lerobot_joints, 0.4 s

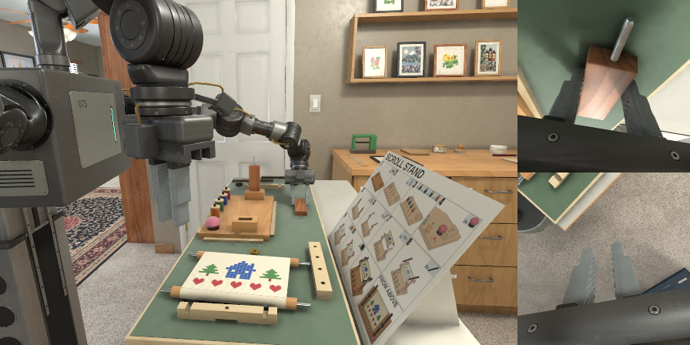R joints 147 54 -134 125 -79 29 -81, 400 -399 264, -1 0 -100, 79 -61 0, 18. L joints 87 12 -135 26 -44 66 32, 696 247 34, -6 -49 -87, 99 -14 0, 39. Torso joints 713. Base. Camera 490 -741 399, 5 97 -24, 100 -6 -1
{"right_j1.pos": 147.4, "right_j2.pos": 54.4, "right_j3.pos": -133.6, "right_j4.pos": 124.8, "right_j5.pos": -78.8, "right_j6.pos": 28.6, "right_j7.pos": -81.5, "right_grip.pos": 16, "left_j1.pos": 86.8, "left_j2.pos": 12.5, "left_j3.pos": -134.7, "left_j4.pos": 25.6, "left_j5.pos": -43.6, "left_j6.pos": 65.5, "left_j7.pos": 31.7, "left_grip.pos": 35, "t1.pos": 712.6, "forward.pos": 0.0, "left.pos": 0.0, "turn_left.pos": 0.0}

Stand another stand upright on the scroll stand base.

{"right_j1.pos": 147.5, "right_j2.pos": 54.5, "right_j3.pos": -133.6, "right_j4.pos": 124.9, "right_j5.pos": -78.8, "right_j6.pos": 28.6, "right_j7.pos": -81.4, "right_grip.pos": 16, "left_j1.pos": 90.5, "left_j2.pos": 15.2, "left_j3.pos": -130.4, "left_j4.pos": 32.6, "left_j5.pos": -47.7, "left_j6.pos": 61.3, "left_j7.pos": 26.6, "left_grip.pos": 26, "t1.pos": 712.6, "forward.pos": 0.0, "left.pos": 0.0, "turn_left.pos": 0.0}
